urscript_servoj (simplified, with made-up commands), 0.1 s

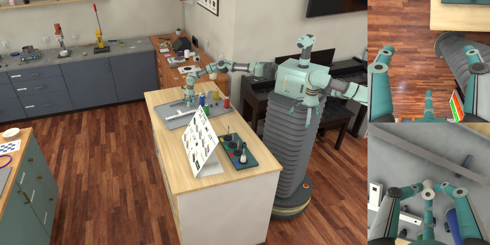R joints 81 80 -121 40 -78 67 -35, 294 -807 40, 6 -11 -99, -87 49 -11, 26, tips 0 -21 146, 17 10 147, -19 11 147. L joints 117 45 -87 113 -109 128 -64, 404 204 377, 0 0 -100, 0 -100 0, 142, tips 0 82 147, 71 -41 147, -71 -41 147. Torso joints 438. Base. Camera 1721 605 1232, -57 -59 -57, -70 72 -5
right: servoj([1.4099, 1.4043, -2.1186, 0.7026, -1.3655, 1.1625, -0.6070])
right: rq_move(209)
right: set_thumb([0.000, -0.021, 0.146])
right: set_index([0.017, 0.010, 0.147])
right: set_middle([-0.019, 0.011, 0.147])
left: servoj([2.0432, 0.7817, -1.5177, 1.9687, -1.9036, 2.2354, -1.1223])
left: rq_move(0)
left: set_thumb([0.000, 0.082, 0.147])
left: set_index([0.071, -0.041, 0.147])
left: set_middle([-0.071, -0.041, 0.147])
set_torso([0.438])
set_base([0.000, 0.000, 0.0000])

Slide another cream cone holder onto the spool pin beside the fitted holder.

right: servoj([1.5707, 1.4705, -2.1137, 0.8129, -1.5741, 1.2518, -0.5413])
right: rq_move(236)
right: set_thumb([0.000, -0.016, 0.144])
right: set_index([0.009, 0.005, 0.143])
right: set_middle([-0.011, 0.007, 0.143])
left: servoj([2.0436, 0.7835, -1.5171, 1.9707, -1.9031, 2.2357, -1.1220])
set_base([0.000, 0.000, 0.0001])
